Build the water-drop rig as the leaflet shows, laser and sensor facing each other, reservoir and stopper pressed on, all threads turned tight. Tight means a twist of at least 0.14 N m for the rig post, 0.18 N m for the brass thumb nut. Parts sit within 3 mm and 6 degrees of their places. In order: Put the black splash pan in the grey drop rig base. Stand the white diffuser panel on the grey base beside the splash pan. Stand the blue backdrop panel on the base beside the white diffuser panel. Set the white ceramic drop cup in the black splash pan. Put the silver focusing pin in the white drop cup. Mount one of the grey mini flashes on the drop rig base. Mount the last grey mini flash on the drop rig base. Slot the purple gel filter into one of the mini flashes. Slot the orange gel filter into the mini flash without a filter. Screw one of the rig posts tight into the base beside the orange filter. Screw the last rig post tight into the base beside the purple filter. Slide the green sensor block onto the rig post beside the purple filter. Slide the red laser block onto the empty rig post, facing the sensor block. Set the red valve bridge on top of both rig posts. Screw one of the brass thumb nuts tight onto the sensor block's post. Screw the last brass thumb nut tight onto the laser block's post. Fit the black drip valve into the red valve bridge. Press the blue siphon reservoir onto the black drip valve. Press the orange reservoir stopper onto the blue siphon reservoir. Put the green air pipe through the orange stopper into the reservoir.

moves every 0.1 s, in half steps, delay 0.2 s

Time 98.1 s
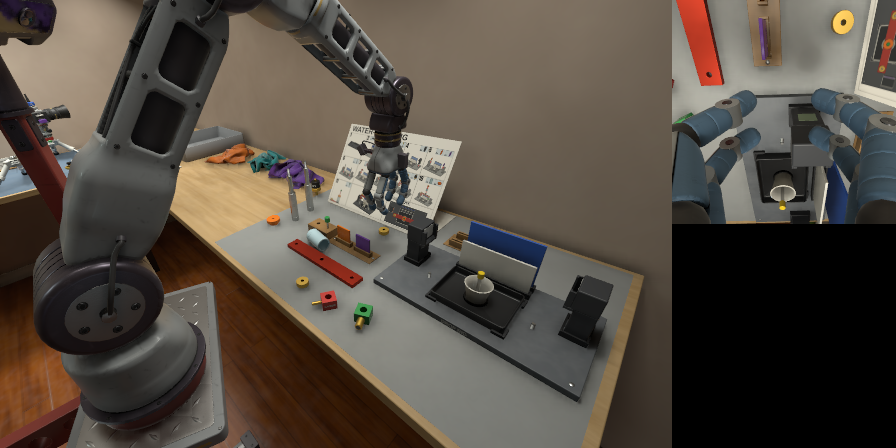C530 R522586425500600500570500571037t518474646i518527646m482527646r482474646e465471370

R475584510t500507498i500489497m500489497r500511497
R489560504t500501500i500499500m500499500r500501500
R497532501t500503501i500496501m500496501r500503501
R500512500t500500501i500501501m500501501r500500501
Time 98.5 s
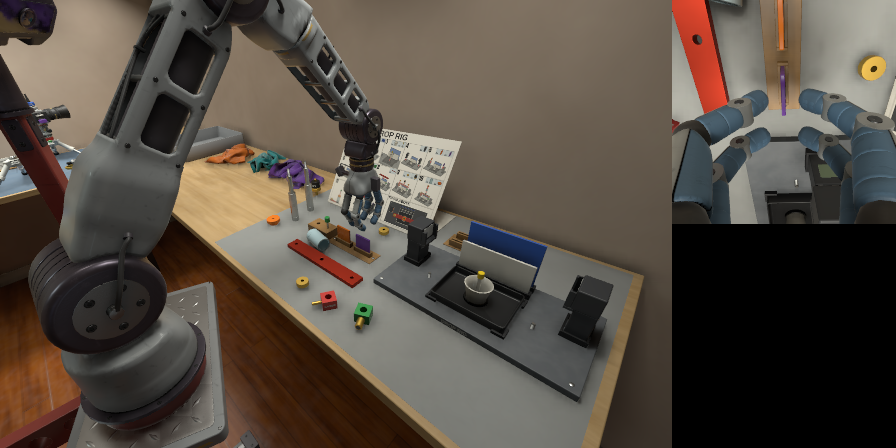C530 R513602429500600500571500571019t518482645i518517645m482517645r482482645e467476377

Rt500510496i500485494m500485494r500515494
Rt500501500i500499500m500499500r500501500
Rt500502499i500496499m500496499r500503499
Rt500509497i500488495m500488495r500512495
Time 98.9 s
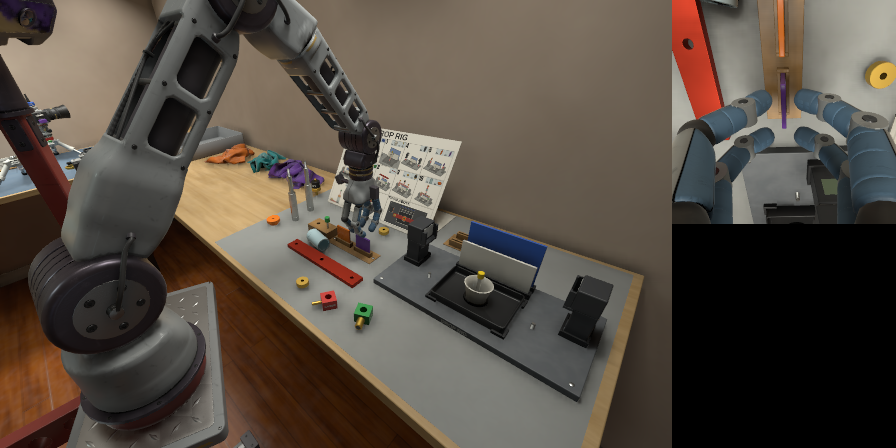C530 R512605429500600500570500571007t518487645i518511644m482511644r482489644e467477377

R500502500t500500501i500500501m500500501r500500501
R500514500t500507498i500490497m500490497r500510497
R501526498t500493503i500510504m500509504r500492504
R501532498t500495502
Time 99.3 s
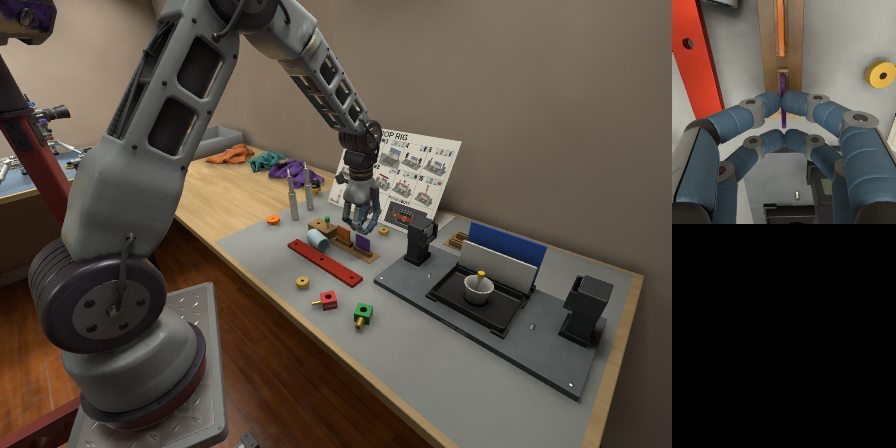C530 R513605429500600500570500571000t518490645i518506643m482507644r482492644e468477377

R501528498t500497502i500504503m500504503r500496503
R500520500t500503501i500498501m500497501r500503501
R500512500t500505500
Rt500505500i500495500m500494500r500506500
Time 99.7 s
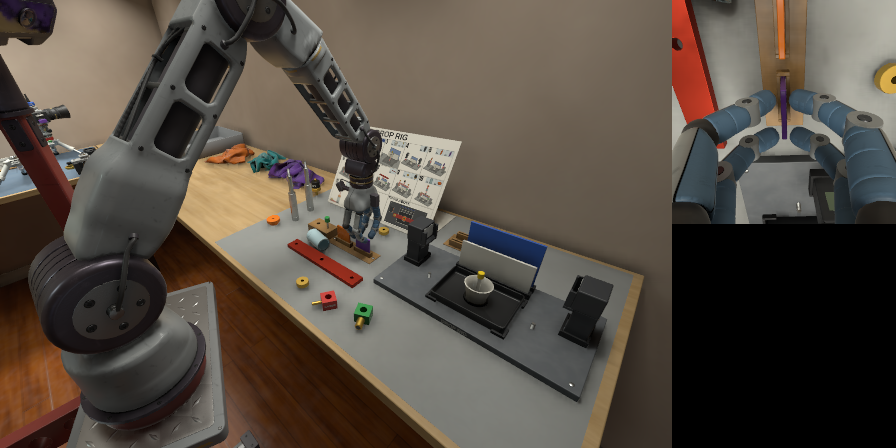C530 R513611428500600500570500571010t518487647i518512647m482513647r482487647e470480380

Rt500505500i500495500m500497500r500503500
Rt500504498i500494497m500493497r500507497
Rt500512494i500482491m500481490r500519490
Rt500519488i500472482m500470482r500529482
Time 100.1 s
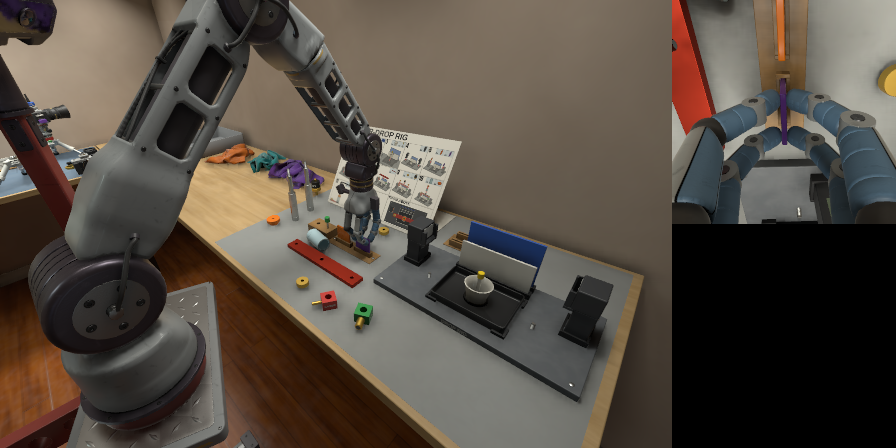C530 R513612428500600500570500571002t518491647i518509647m482509648r482491648e470480380

Rt500521487i500470481m500469480r500531480
Rr500530481
Rt500520489
hold
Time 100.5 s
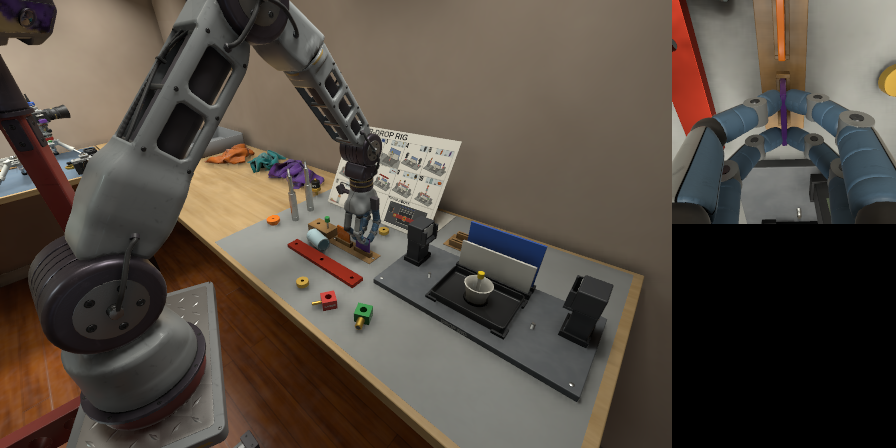C530 R513612428500600500570500571000t518493645i518507646m482507646r482493646e470480380

Rm500470481
R500496500
R500478500
R500456500
R500426500
R500402500
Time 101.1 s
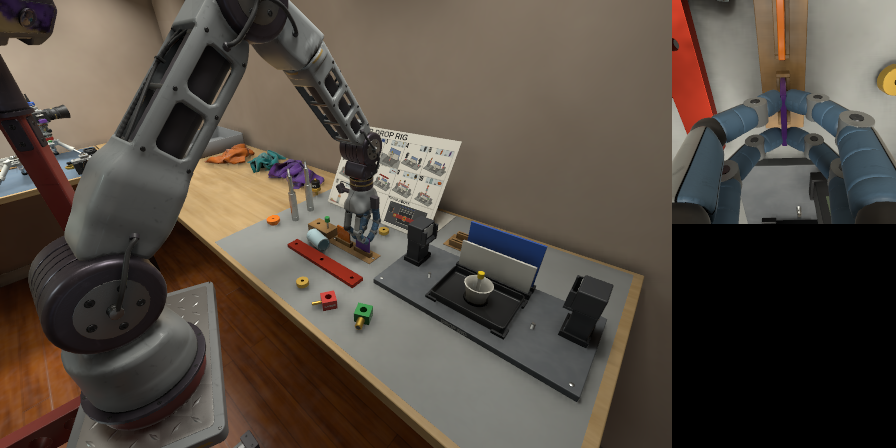C530 R513609428500600500570500571000t518493646i518507646m482507646r482493646e468478378

R498380499
R502372496500498500500
R519374485500490500500
R541390467500480500500
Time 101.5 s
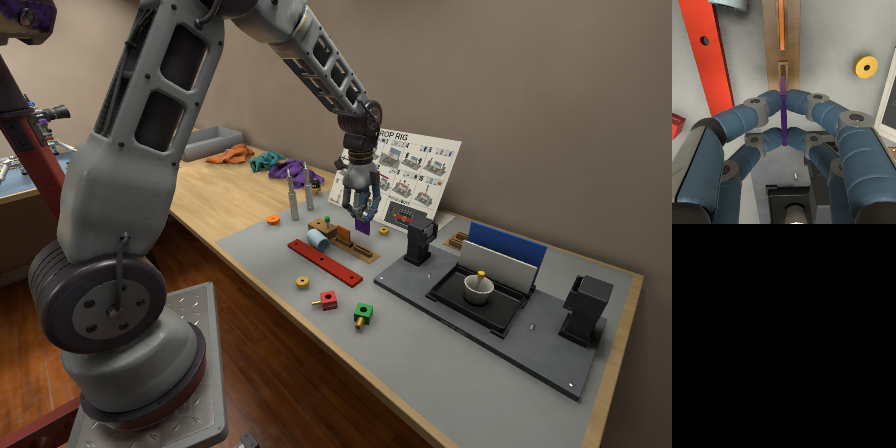C530 R513588428500600500570500571000t518493646i518507646m482507646r482493646e460469369

R570426445501466498500
R591464429499456497500
R603490420499450497500
R606498419502448496500
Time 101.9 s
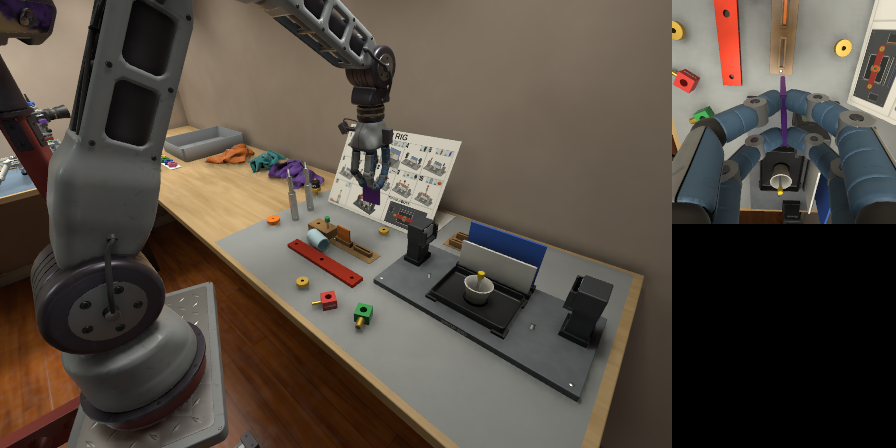C530 R523568420501600501556499583000t518493646i518507646m482507646r482493646e461465360

R606500417500448496500
R606500417501448494500
R606500417501448494500
R606500417501448494500
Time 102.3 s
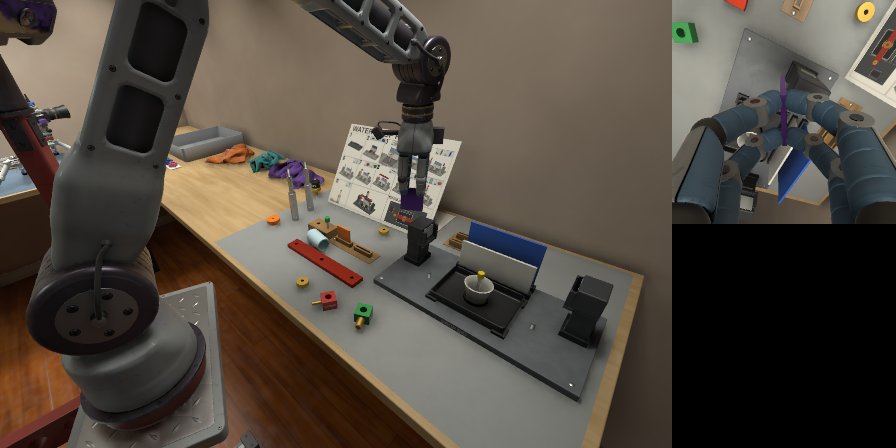C530 R546567403502600503522497597000t518493646i518507646m482507646r482493646e471468355

R606500419498448495500
R606500419499448493500
R606500419499448493500
R604500418499448493500
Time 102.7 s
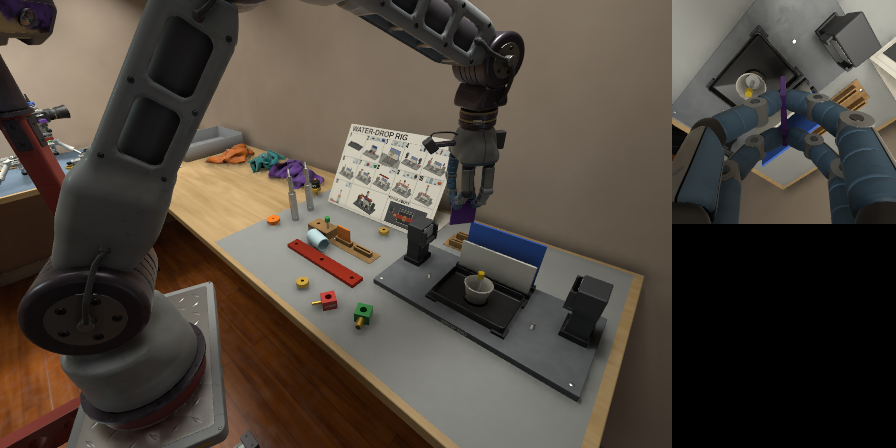C530 R568567386504600505485496599000t518493646i518507646m482507646r482493646e484475349

R606500419499450493500
R606502419499450493500
R599516422496452494500
R585534433496456494500
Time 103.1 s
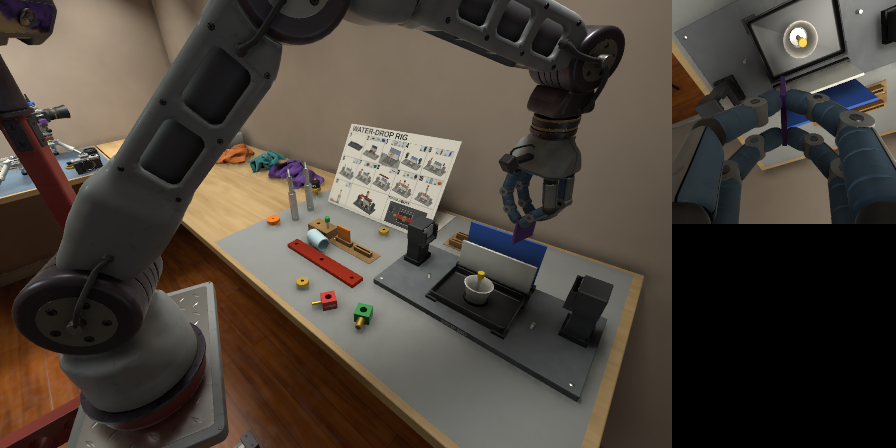C530 R590567368506600507450497586000t518493646i518507646m482507646r482493646e498486342

R552550459498474495500
R521552486
R502534501501498498500
R499516502
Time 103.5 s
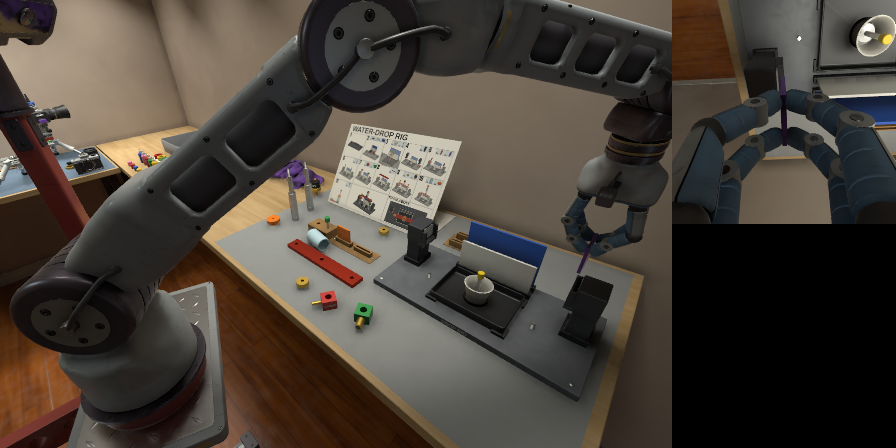C530 R605575357507599507430500571000t518493646i518507646m482507646r482493646e508497338

hold
hold
hold
hold
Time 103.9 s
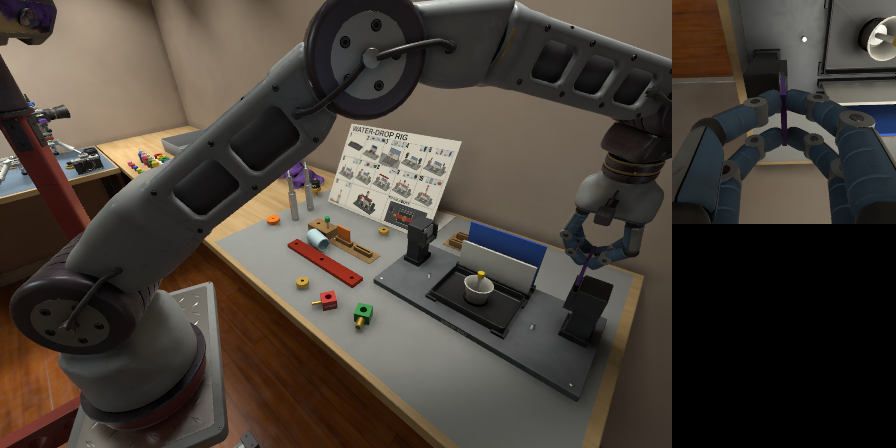C530 R605578357507599508429500571000t518493646i518507646m482507646r482493646e508497338

R500504500
R502508501
R504512502502500501500
R504510500
R503508499502500501500
R500508500
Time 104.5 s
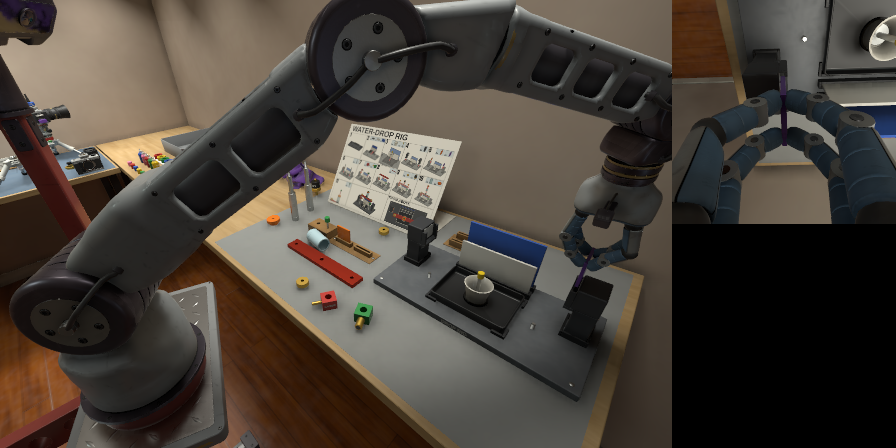C530 R605580357507599509429499571000t518493646i518507646m482507646r482493646e509498338

R501510498
R502510496
R503508499
R500506500
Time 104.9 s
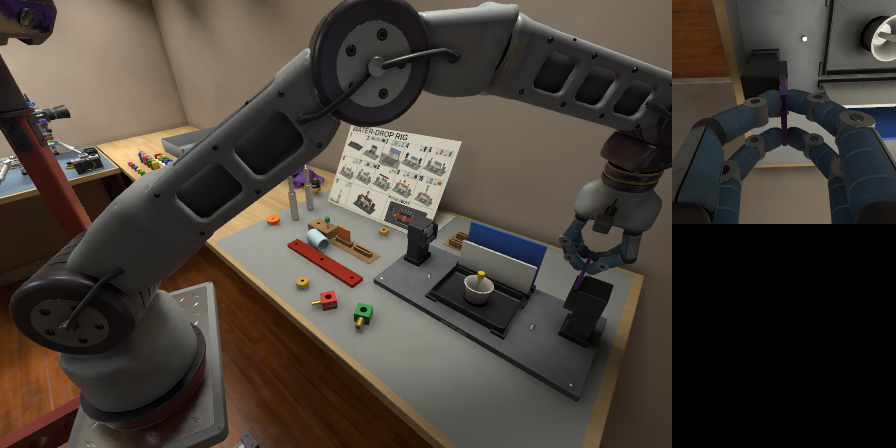C530 R606582357507599509429498571000t518493646i518507646m482507646r482493646e510499338

R498506499
R499504497499500502500
R502504501492500507500
R506506505487500513500
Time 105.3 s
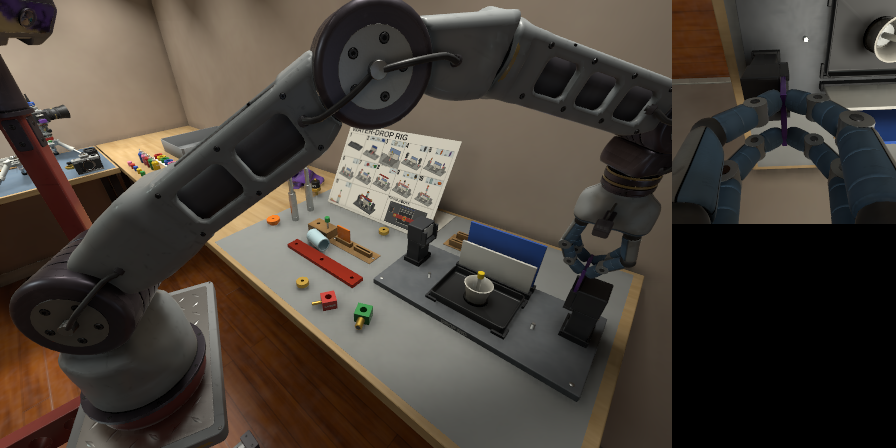C530 R606583357507599509429498571000t518493646i518507646m482507646r482493646e510500338

R505510507487500512500
R503512504t500519490
R499510502
R500512500499500502500
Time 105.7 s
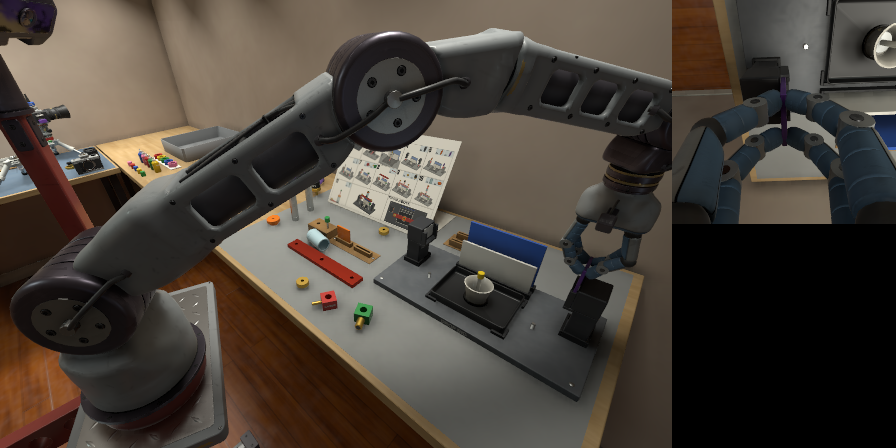C530 R606585358500600502429498571000t518493646i518507646m482507646r482493646e514507341

R502512501
R502512501
R500510500497500501500
R500512500
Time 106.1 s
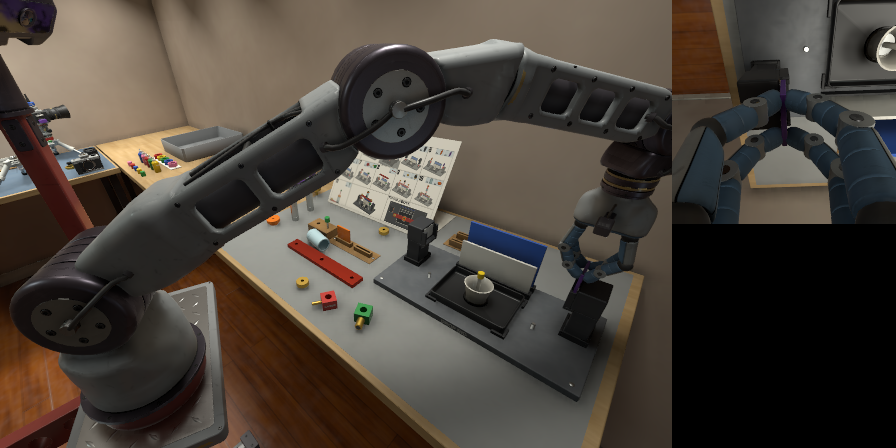C530 R607587358499600501429498571000t518492646i518507646m482507646r482493646e515509341

R501512503
R501512503
R502512501499500502500
R500512500
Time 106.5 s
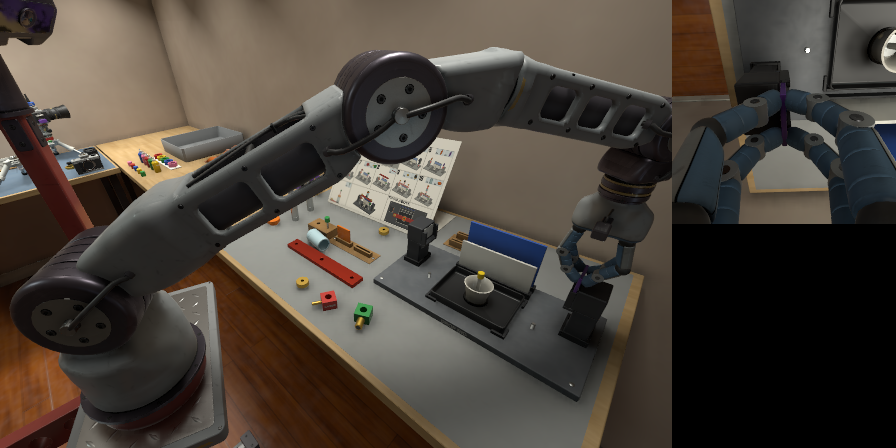C530 R607590358498600500429499571000t518492646i518507646m482507646r482493646e516510342

R500508500
hold
hold
Rt500516491i500474484m500474484r500526485
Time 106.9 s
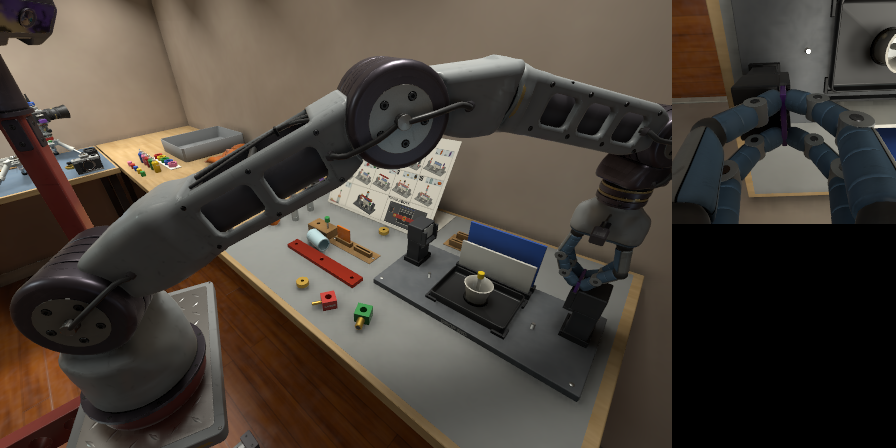C530 R607591358498600500429499571000t518492646i518507646m482507646r482493646e516512342

R500498500t500507497i500489495m500488495r500512495
Rt500499500i500500501m500500501r500500501
Ri500501500m500501500r500499500
hold
Rt500500499i500500499m500500499r500500499
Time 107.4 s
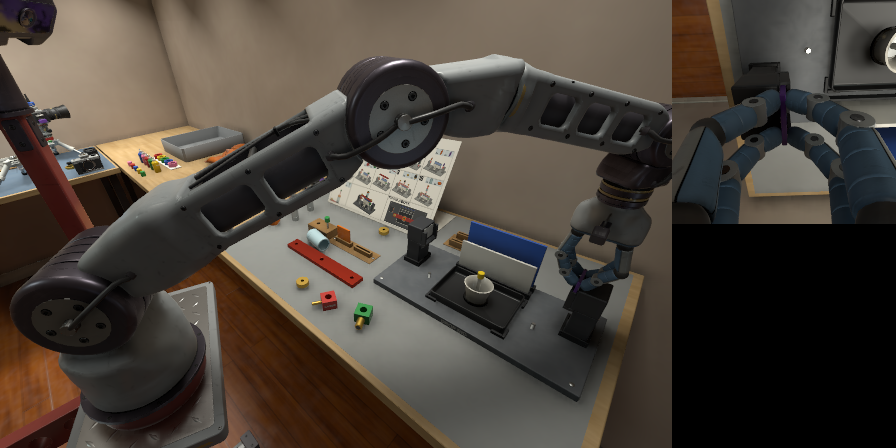C530 R607591358498600500429499571003t518490646i518509647m482509647r482491647e516511342

Rt500498499i500502499m500501499r500499499
Rt500494500i500506500m500507500r500494500
Rt500493500i500507500m500508499r500492499
Rt500496501m500506500r500494500
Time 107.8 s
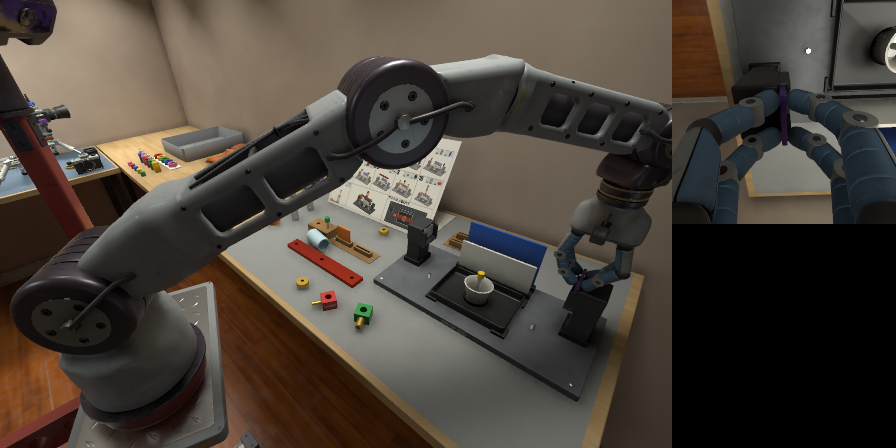C530 R607591358498600500429499571007t518488646i518511646m482511646r482489646e516511342

hold
R500496500m500500501
R500474500
R496446503500502500500t500501500i500499500
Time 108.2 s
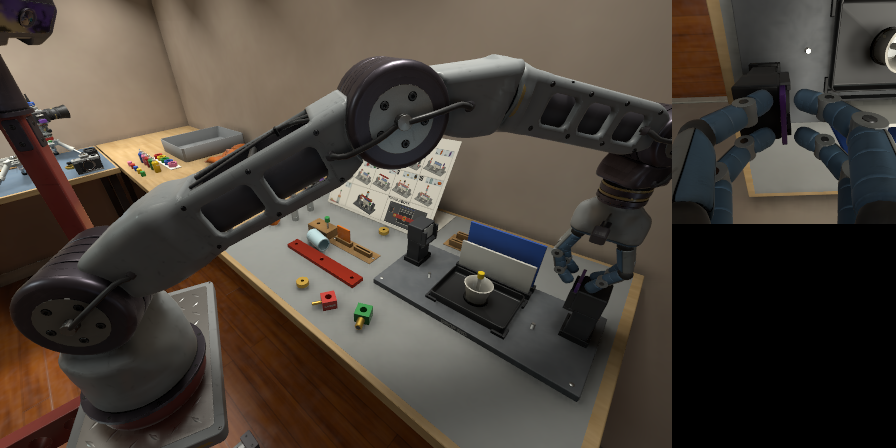C530 R607591358498600500429498571016t518484647i518516646m482517646r482484646e516511342

R482422513500508500500t500503499i500497499m500496498r500502499
R462418530500516500500t500509497i500489496m500488495r500511496
R434448552498526499500t500500501i500499501m500499500r500501501
R411488570498536499500t500504499i500494499m500494499r500506499
